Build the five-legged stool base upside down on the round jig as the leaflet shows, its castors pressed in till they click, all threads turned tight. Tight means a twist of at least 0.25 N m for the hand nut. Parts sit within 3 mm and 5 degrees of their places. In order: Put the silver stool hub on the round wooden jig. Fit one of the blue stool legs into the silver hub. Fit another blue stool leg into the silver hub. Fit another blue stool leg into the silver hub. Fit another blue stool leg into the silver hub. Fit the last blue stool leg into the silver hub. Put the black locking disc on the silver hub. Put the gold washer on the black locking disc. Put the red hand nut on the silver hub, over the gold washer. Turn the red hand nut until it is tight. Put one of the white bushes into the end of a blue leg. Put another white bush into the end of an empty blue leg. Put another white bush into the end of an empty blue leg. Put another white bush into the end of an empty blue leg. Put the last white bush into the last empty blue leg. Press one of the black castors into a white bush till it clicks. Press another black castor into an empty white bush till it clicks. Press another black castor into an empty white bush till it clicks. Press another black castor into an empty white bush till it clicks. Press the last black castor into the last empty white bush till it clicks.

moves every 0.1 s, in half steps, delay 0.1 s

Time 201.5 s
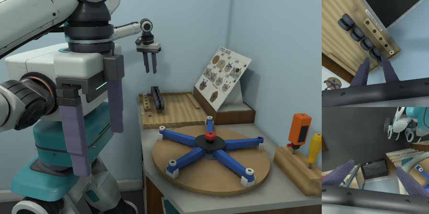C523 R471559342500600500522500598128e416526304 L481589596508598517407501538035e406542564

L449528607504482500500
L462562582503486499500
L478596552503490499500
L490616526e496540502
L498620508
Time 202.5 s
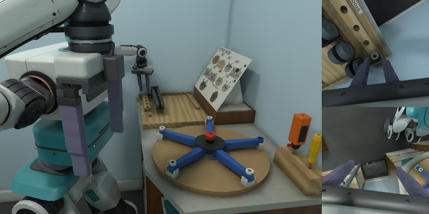C523 R471559342500600500521500598128e416526304 L470627618506598520403500525035e404552564

hold
L501514498
L501526498499500502500
L501528498
L503522499
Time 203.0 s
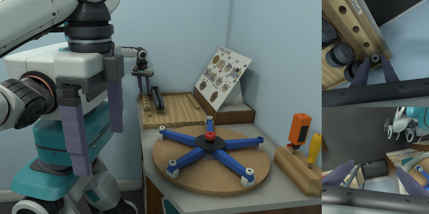C523 R471559342500600500522500598128e416526304 L470630618505598520403500525035e404552564

L500512500
hold
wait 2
L500500500500500500465
hold
hold
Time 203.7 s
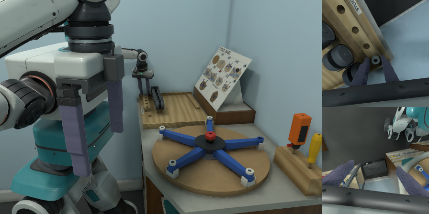C523 R471559342500600500521500598128e416526304 L470633618505598520403500525035e405553564

hold
hold
hold
L500482500
L500452500
Re499500502 L503418499e493484496
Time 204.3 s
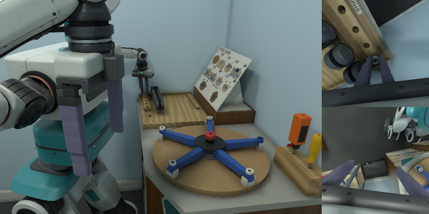C523 R471559342500600500521500598128e416526304 L470630618505598520403500525022e405553564

L505394496e498480499
Re502502501 L516392479500502500500
L540410454500508500500e510474503
L562438427499514502500
L575464412499518502500
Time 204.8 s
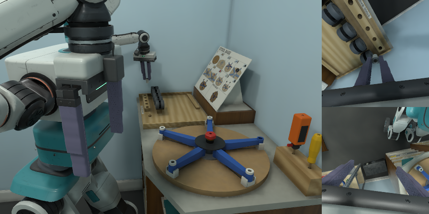C523 R471559342500600500522500598128e416526304 L477603610506598520404500529022e404547564

L581490406500520500500
L582502404498522499500
L582506404498522499500e557506521
L582508404498524499500e566512521
L582508404498526499500
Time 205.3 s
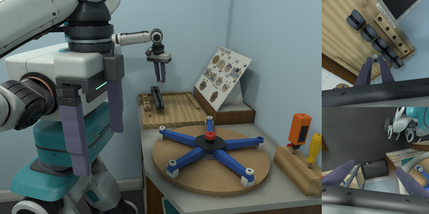C523 R471559342500600500522500598128e416526304 L499601584509598519412499547022e416545569

L582508404498528499500
L582508404500528500500
L582508404500528500500
L581508406498528499500
L581508406498530499500
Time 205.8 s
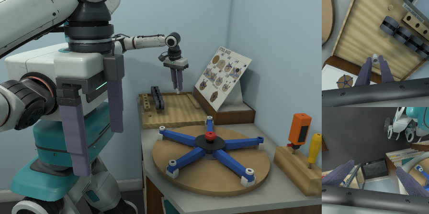C523 R471559342500600500522500598128e416526304 L522604557514598516428499569022e440547573

L582508404498530499500
L580508403499530497500
L580508403501530498500
L582506404501530498500
L582508404498528499500e598514450
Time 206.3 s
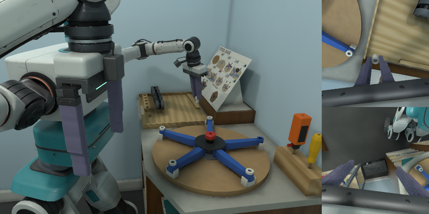C523 R471559342500600500522500598128e416526304 L545606530517598511450499587022e470553567

L582508404498528499500e590510443
L582506404499528497500e584508437
L579508405499528497500
L579506405501526498500
L582506404501524498500
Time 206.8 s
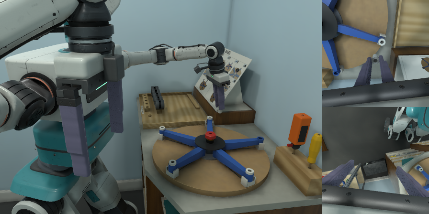C523 R471559342500600500522500598128e416526304 L569608501519598505478499597022e500557544

L582508404499524497500
L583510407499522497500
L580512408499520497500
L579514409500518496500
L570520422500516496500
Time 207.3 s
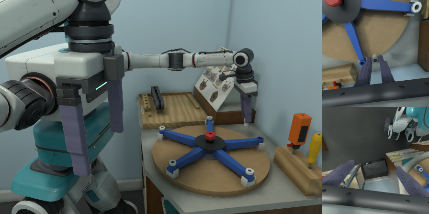C523 R471559342500600500521500598128e416526304 L589611476519598501497500600022e514557520

L552530445499512497500
L532528468
L516514488
L506504501
hold
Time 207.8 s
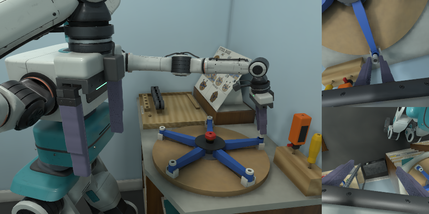C523 R471559342500600500521500598128e416526304 L599617465520598499504500600022e518556498

hold
L499500502
hold
L498500503
L498504503
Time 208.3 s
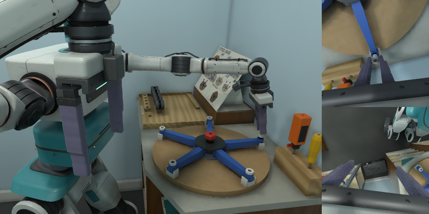C523 R471559342500600500522500598128e416526304 L599617466520598499503500600022e518557499

L499508502
L500510500
L500510500
L500512500
L500516500
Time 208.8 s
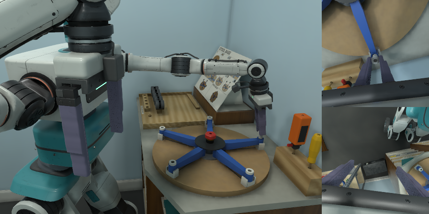C523 R471559342500600500522500598128e416526304 L599618466521598499503500600022e518557499

L500520500
L500526500
L502516501
L501508503501500498500
L501510503
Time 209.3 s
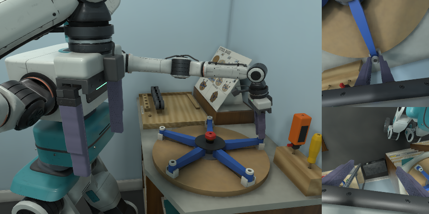C523 R471559342500600500522500598128e416526304 L599622466520598499504500600022e518559499

hold
hold
L502502501500500500538
hold
hold
hold
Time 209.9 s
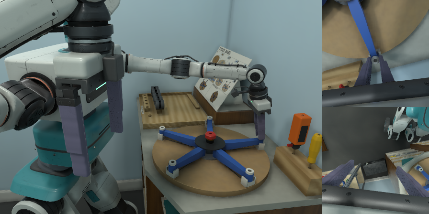C523 R471559342500600500521500598128e416526304 L598623466520598499504500600022e517560499

hold
hold
L498494499
L496470502e499482513
L490446510500504500500e500472528
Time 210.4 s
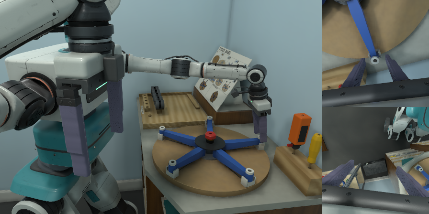C523 R471559342500600500522500598128e416526304 L599623466520598499504500600060e517560500

L467448530500510500500e492484571
L445462549500516500500e481496606
L429476563500520500500
L417486573501526503500
L412494579501532503500
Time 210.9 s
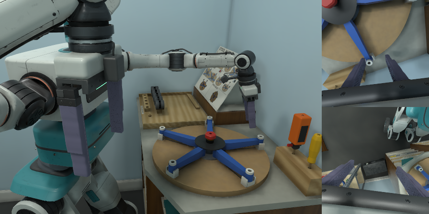C523 R471559342500600500521500598128e416526304 L588611476522598497515500599060e513557522

L411498580499536502500
L409500579499538502500
L409500579501538503500
L409500579500540504500
L409498579500542504500
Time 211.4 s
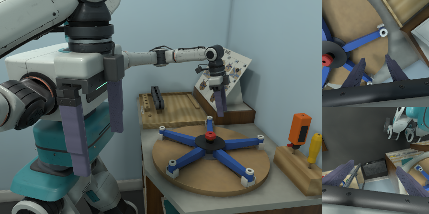C523 R471559342500600500521500598128e416526304 L563610498520598491546499589060e493558552

L408500581501542503500
L409500579501542503500
L409498579499542502500
L411498580499542502500
L411498580501540503500e393472527
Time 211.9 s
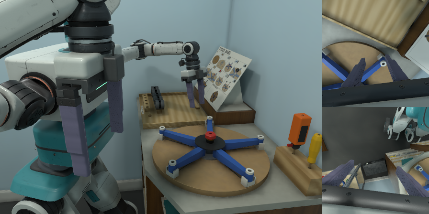C523 R471559342500600500522500598128e416526304 L538610520514598484577499563060e464552569

L409500579502538501500e393476515
L409500579500536500500e396478505
L411500580499536502500
L411504580501532503500
L412508579502528501500
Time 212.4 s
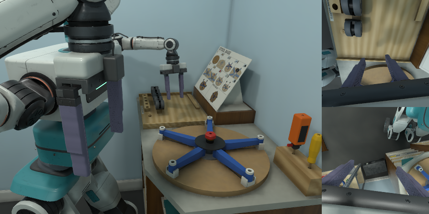C523 R471559342500600500522500598128e416526304 L513609542508598480595499532060e434545572

L425514568502524501500
L444522551501518503500
L467522530499510502500e476502493
L488512514e488506498
L498502503
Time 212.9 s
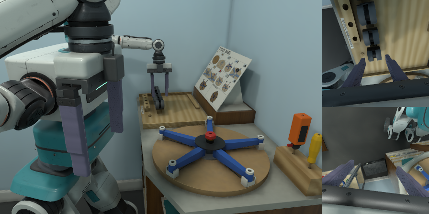C523 R471559342500600500522500598128e416526304 L495614558503598479599499513060e418542569

L500500500502500501500
hold
L501510498
L500528500502498501500
L500542500502496501500
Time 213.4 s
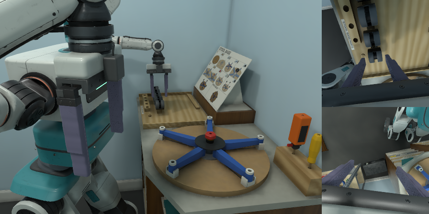C523 R471559342500600500521500598128e416526304 L494616558503598479599500513060e418543569

L500550500
L500548500
L500538500
L500524500
L500510500
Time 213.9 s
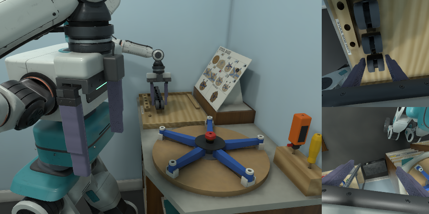C523 R471559342500600500521500598128e416526304 L494627558503598480599500514060e420543570

hold
L500500500
hold
L500500500500500500460
L500500500500500500460
L500500500500500500460
L500500500500500500460
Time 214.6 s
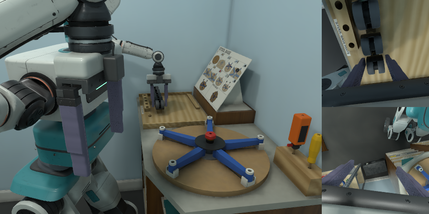C523 R471559342500600500522500598128e416526304 L495628558503598480599500514049e420543570

L500500500500500500490
L500500500500500500490
L500482500500500500490
L500450500
L500418500e490502497
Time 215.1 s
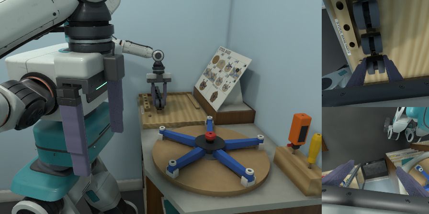C523 R471559342500600500522500598128e416526304 L495625558503598480599500514047e420543570

L500392500
L514390487500496500500
L541410464499488502500
L569440440499480502500
L586472425497472501500
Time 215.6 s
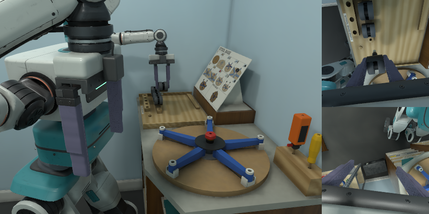C523 R471559342500600500522500598128e416526304 L501599553504598481598500521047e421542570

L593494417498466499500
L596502416498462499500
L597506415498460499500
L596508416499458497500
L597508419499454497500
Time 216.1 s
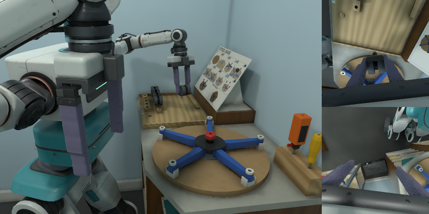C523 R471559342500600500521500598128e416526304 L527598530510598482585501553047e449546572

L597506419498452496500
L595508418498452496500e611534455
L595506418499452497500e608526444
L597506419499452497500e606522431
L597508419499454497500e600516421
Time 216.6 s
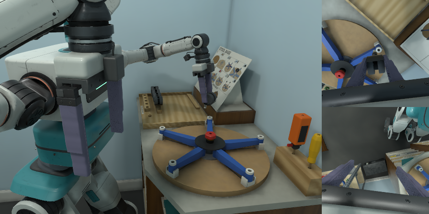C523 R471559342500600500521500598128e416526304 L553601507518598488553501585047e481556561

L596508421499454497500e590510415
L596506421500454496500e584502405
L596508421502458497500
L596508421502460497500
L591510425500464496500
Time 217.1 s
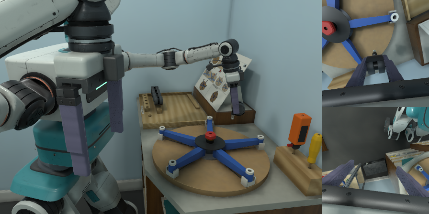C523 R471559342500600500521500598128e416526304 L579603484521598497513500599047e507559535

L584512433500470496500
L576516440500474496500
L562524452500480496500
L544528467500488496500
L526516487502494497500
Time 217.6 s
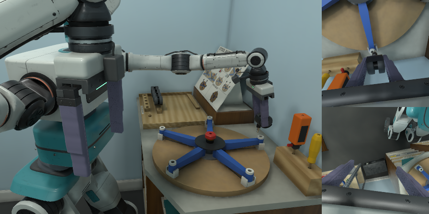C523 R471559342500600500522500598128e416526304 L599609467522597502488500599047e518555501

hold
hold
hold
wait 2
L500500500
L498504499498500499500
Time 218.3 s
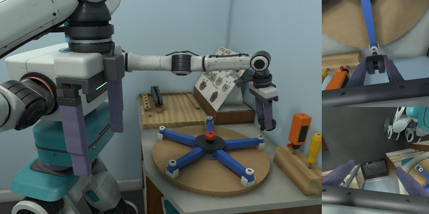C523 R471559342500600500521500598128e416526304 L601610466523597503487500599047e518555496

L498508499
L500508500
L500508500
L500510500
L500512500
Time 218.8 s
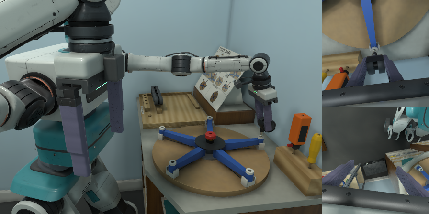C523 R471559342500600500522500598128e416526304 L601612466524597503487501599047e518556497

L500512500
L500510500
L500510500
L500510500
L500510500
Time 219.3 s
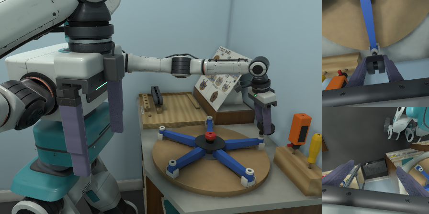C523 R471559342500600500522500598128e416526304 L601615466524597503487500599047e518558497

L500510500
L499510502
L499514502
L499520502
L499524502
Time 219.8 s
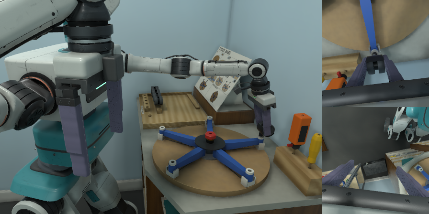C523 R470559342500600500521500598128e416526304 L601617466524597503487500599047e518559497

L499528502
L499534502
L499538502
L499542502
L499546502
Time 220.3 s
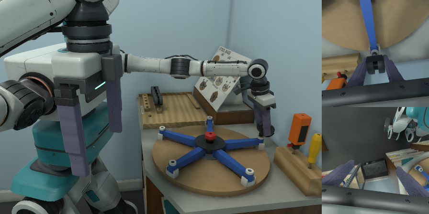C523 R470559342500600500521500598128e416526304 L601617466525597503487500599047e518559497

L503504502
L502504501
hold
hold
hold
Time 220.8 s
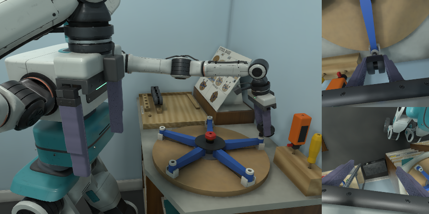C523 R471559342500600500522500598128e416526304 L601617466524597503487500599047e518559497

hold
L499502502
L499500502
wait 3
L499500502499498502513
hold
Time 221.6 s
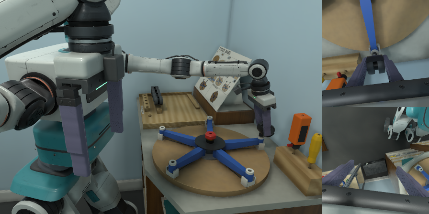C523 R471559342500600500522500598128e416526304 L601617466524597503487500599047e518559497

hold
hold
L499494497
L499466497
L497432501
